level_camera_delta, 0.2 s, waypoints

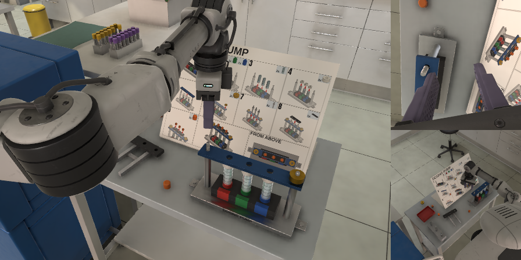R 27 395 569, 0 100 -2, 10 2 100, 45. Base. Camera 579, -1 61 79, 100 1 0

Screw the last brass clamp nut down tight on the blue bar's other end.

R469505530500480500500 B499500500
